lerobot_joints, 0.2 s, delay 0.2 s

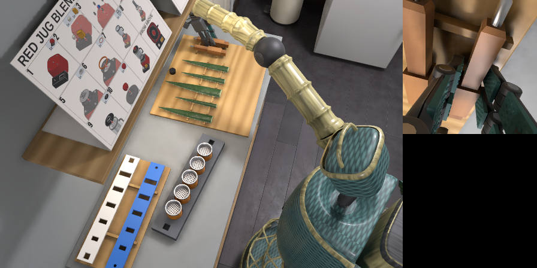R joints 116 14 -2 36 -18 -101 147, 912 -486 900, -41 -15 -90, 36 -93 -1, 25. Torso joints 433. Base. Camera 145 605 2223, 31 -41 -86, -80 -60 0
{"j1.pos": 115.7, "j2.pos": 13.7, "j3.pos": -2.3, "j4.pos": 36.3, "j5.pos": -17.6, "j6.pos": -100.7, "j7.pos": 146.6, "grip.pos": 23, "t1.pos": 432.9, "forward.pos": 0.0, "left.pos": 0.0, "turn_left.pos": 0.0}

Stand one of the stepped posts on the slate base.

{"j1.pos": 117.2, "j2.pos": 13.2, "j3.pos": -2.8, "j4.pos": 36.1, "j5.pos": -17.6, "j6.pos": -102.0, "j7.pos": 146.4, "grip.pos": 14, "t1.pos": 433.0, "forward.pos": 0.0, "left.pos": 0.0, "turn_left.pos": 0.0}
